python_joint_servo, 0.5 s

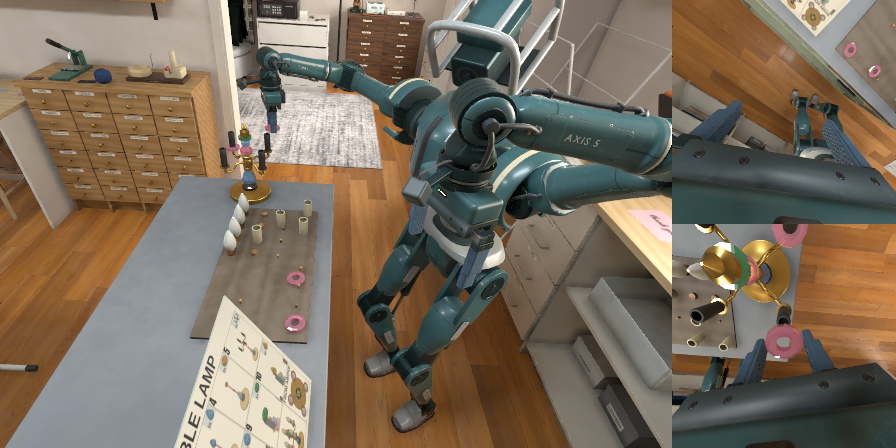R joints 83 85 -67 95 -89 105 16, 383 -507 235, 0 1 -100, -11 -99 -1, 49. L joints -8 129 29 100 131 -97 26, 370 348 402, 0 0 -100, 0 -100 0, 110. Torso joints 444. Base. Camera 688 653 763, -34 -71 -62, -92 40 5
right.servo_j([1.446, 1.489, -1.173, 1.657, -1.552, 1.841, 0.280])
right.gripper.move(0.049)
left.servo_j([-0.146, 2.255, 0.500, 1.742, 2.295, -1.700, 0.450])
left.gripper.move(0.110)
torso.move(0.444)
base.move(0.000, 0.000, 0.000)

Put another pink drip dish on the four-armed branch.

right.servo_j([1.413, 1.442, -1.190, 1.588, -1.584, 1.791, 0.253])
right.gripper.move(0.039)
